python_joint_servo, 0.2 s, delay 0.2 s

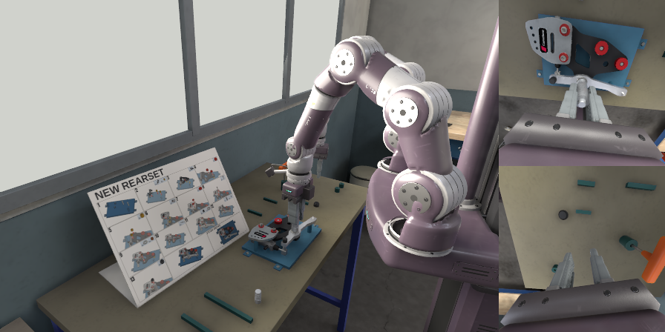R joints 30 15 37 105 0 23 60, 340 -350 100, 0 0 -100, 100 0 0, 33. L joints -34 20 30 106 0 24 -166, 343 -3 105, 0 0 -100, -34 -94 0, 21. Torso joints 733. Base. Camera 216 825 623, 29 -87 -39, -95 -32 0
right.servo_j([0.521, 0.255, 0.652, 1.840, 0.001, 0.396, 1.047])
right.gripper.move(0.033)
left.servo_j([-0.594, 0.346, 0.530, 1.845, 0.000, 0.420, -2.899])
left.gripper.move(0.021)
torso.move(0.733)
base.move(0.000, 0.000, 0.000)

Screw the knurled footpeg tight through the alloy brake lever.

right.servo_j([0.521, 0.255, 0.651, 1.840, 0.001, 0.397, 1.046])
left.servo_j([-0.593, 0.348, 0.527, 1.841, -0.001, 0.425, -2.892])
left.gripper.move(0.036)
